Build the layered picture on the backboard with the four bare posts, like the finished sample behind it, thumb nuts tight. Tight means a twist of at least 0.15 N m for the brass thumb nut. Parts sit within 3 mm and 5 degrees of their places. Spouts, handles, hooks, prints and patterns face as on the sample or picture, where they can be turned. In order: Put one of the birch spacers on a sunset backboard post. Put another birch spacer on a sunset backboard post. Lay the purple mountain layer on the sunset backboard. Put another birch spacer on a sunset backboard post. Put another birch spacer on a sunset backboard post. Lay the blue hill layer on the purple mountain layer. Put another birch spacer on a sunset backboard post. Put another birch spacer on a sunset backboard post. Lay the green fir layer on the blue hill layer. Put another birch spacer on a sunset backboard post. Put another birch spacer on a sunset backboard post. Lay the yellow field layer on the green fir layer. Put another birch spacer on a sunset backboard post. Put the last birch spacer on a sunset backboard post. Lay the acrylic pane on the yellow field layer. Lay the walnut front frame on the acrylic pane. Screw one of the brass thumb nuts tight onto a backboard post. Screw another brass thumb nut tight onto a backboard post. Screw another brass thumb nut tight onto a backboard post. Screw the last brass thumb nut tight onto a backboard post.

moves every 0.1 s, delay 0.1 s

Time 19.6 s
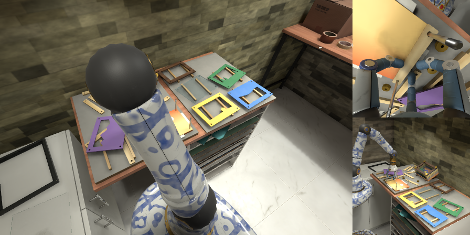C550 R467656358503600499414502449029t500474633i518511632m483511632e481539301

R500484500t500498500i506503500
R500475500
R500468500
R500466500m499500500
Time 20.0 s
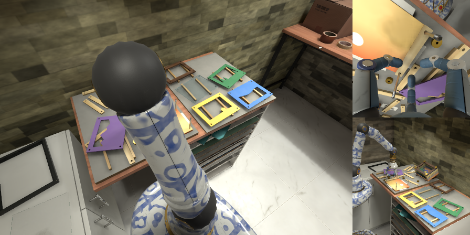C550 R467646358503600500414502449039t500472633i524514632m476514632e487536296

R501473500
R500482500
R500492501
R500498501
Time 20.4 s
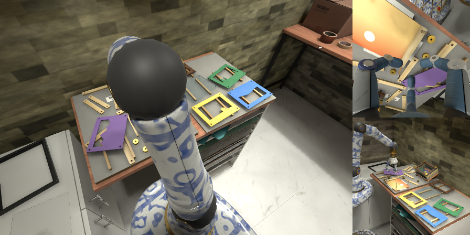C550 R467638359503600500414502449040t500472633i524514632m476514632e492534294

R500500500
hold
R499500500t500501500
R495498504i499499500m501499500
R491496510
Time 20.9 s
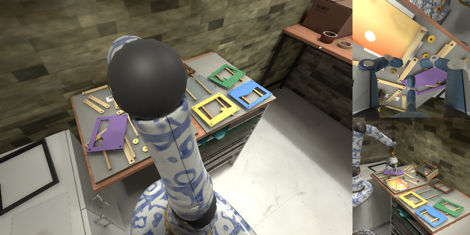C550 R467638359503600499414502449039t500472633i524514632m476514632e491534294

R483494518500502501500
R475494525500503501500
R471499530501503500500
R469505532501503500500e466520522
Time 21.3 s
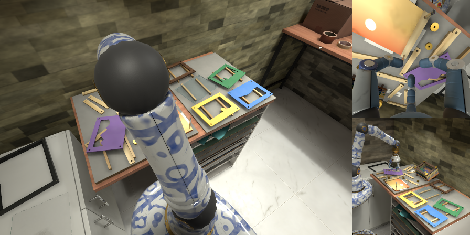C550 R458635368503600499412502452038t500473633i523513632m477513632e481539301

R468510533501504501500e467524524
R468515532501504502500e471526526
R469518532501503502500
R469518532501503501500
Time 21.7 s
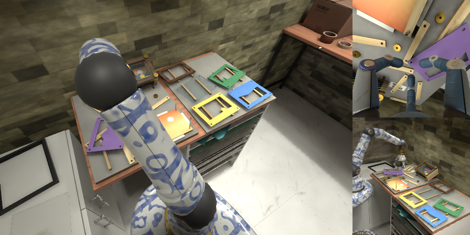C550 R444641382502600499410502457037t500473633i523513632m477513632e467551312

R469518532501504501500
R469518532501504501500
R472518529501503502500
R476518526501502502500
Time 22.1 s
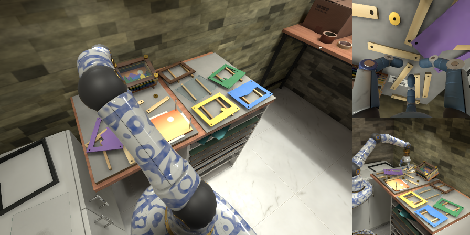C550 R431649396502600499408502462037t500473633i523513632m477513632e460567325

R482514519501502501500
R489510511
R495505504
hold
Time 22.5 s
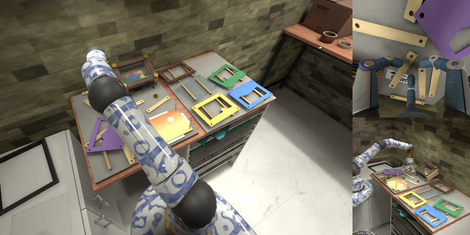C550 R424655403501600500407501464037t500473633i523513632m477513632e458576331

hold
hold
hold
R501503501
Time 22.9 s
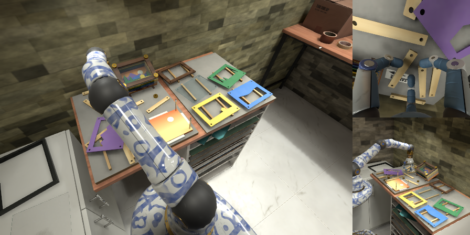C550 R424655403501600500407501464037t500473633i523513632m477513632e458576331

R501507501
R500511501500501501500
R500513500
R501510500
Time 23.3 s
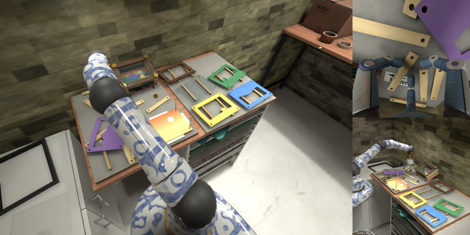C550 R424659403500600500406500465037t500473633i523513632m477513632e457577332

R500506500
hold
hold
Rt500503500i498499500m502499500
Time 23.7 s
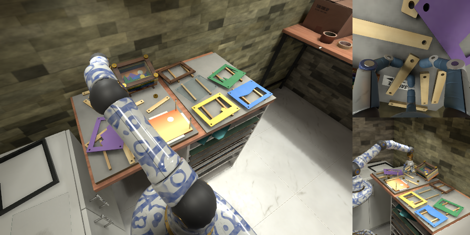C550 R424661403500600500407500465037t500473633i523513632m477513632e457578332

Rt500505500i496498500m504498500
hold
Rt500504500i496498500m504498500
Rt500503500i496497500m504498500
Rt500498500i496497500m504497500
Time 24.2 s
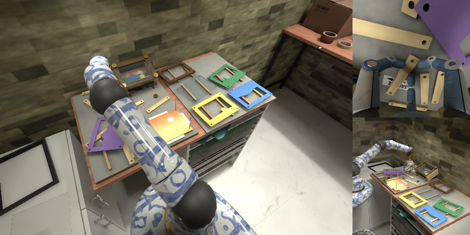C550 R424661403500600500406500465028t500478633i519512633m481512633e457577332

Ri496497500m499500500
Ri498498500
Rt500503498i498499498m502498498
Rt500505499i498498498m505497498
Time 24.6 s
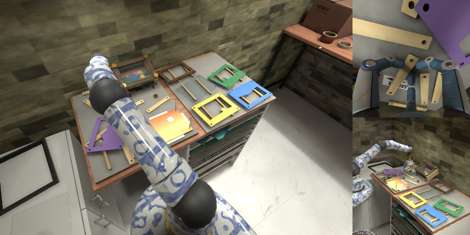C550 R424661403500600500406500465027t500476633i516509633m481511633e457577332

Rt500504499
R500498500m503498499
R500496500t500504498
R500490500m500498499
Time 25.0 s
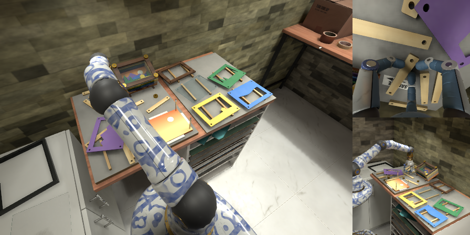C550 R424660403500600500406500465023t500477633i515510632m485510632e457577332

R501486500
R501487500
R500490500m501498499
R500495500
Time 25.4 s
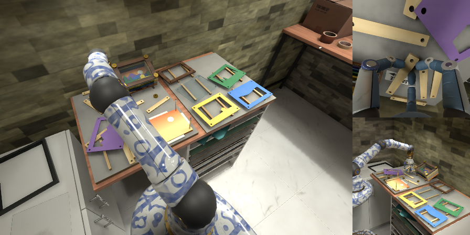C550 R424655403500600500406500465023t500477633i515510632m485510631e458575331

R500498500
hold
hold
R500492500e498500498
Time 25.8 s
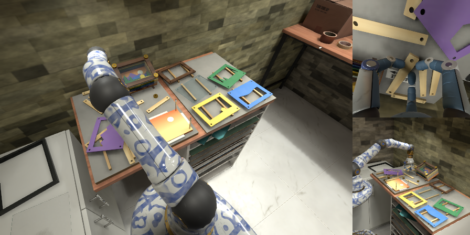C550 R424654403500600500406500465023t500477633i515510632m485510631e458575331

R500482500
R500468499
R501457500
R502451500
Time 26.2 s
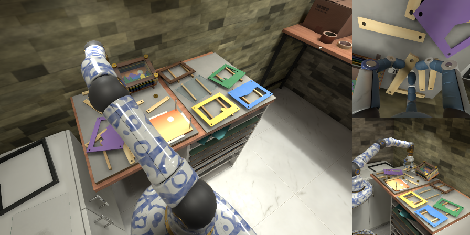C550 R424643403500600500406500465023t500477633i515510632m485510631e460572330

R504450498
R512456494500499499500
R523468491
R535483487500498500500
